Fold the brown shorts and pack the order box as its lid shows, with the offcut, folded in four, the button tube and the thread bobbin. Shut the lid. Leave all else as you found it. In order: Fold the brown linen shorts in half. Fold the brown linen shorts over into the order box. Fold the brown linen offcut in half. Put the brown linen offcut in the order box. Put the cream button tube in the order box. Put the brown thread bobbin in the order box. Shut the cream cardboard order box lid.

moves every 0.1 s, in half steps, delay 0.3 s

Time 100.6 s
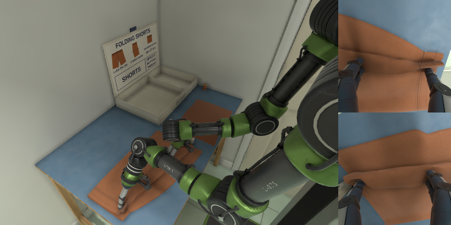C540 R514694405494600507428500430126t500424645i512575646m488575646e590621391 L467693355495600500439498420126t500575645i512426647m488426646e544622312

R516500491 L511498492500508500500
R517500490500496500500i500499501 L511498492500510500500
R517498490500496500500 L513498491500510500500
R517498490500496500500 L513498491500510500500
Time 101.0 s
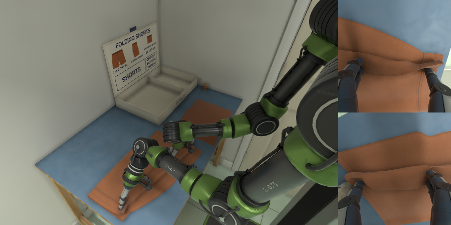C540 R516694404494600507429501429126t500424645i512575646m488575646e591621390 L469694354495600499437497422126t500575645i512426647m488426646e545623311

R519500489500494500500 L515500489500510500500
R519500489i500499500 L513498491500512500500
R519500489500494500500 L513500491500512500500
R517498490m500499500 L513500491500510500500
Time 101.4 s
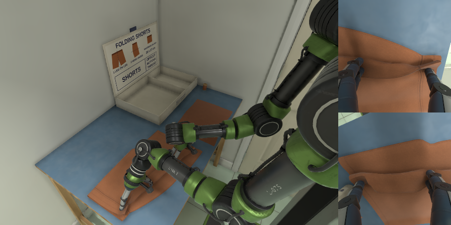C540 R518694402494600507431501428126t500424645i512574647m488575646e594622390 L470694353495600500433497426126t500575645i512426647m488426646e548623308

R517500490500496500500 L513500491500510500500
R517500490500496500500 L513498493500510500500
R515500489 L513498493500508500500
R511500492498496501500 L511498495500508500500
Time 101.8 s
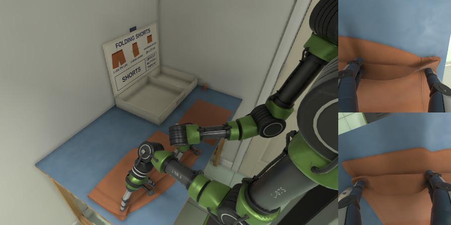C540 R521694401494600507433501426126t500424645i512573647m488574646e597623390 L472694351495600500428497431126t500575645i512426647m488426646e550624306

R511500495 L508500494
Ri500501500
hold
hold
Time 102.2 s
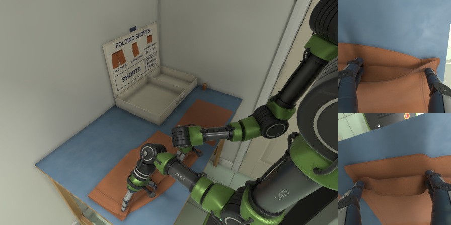C540 R523694399493600506435501424126t500424645i512573647m488574646e600623390 L474694350496600500425497434126t500575645i512426647m488426646e552624304

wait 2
R501492502t500509500i500491500m500491500 L503490500502500499500
R504484505t500512500i500488500m500487500 L503484500504500499500
R503476508500498503500t500512500m500488500 L501476502
R503472508t500511500i500490499m500489500 L501476502504498499500
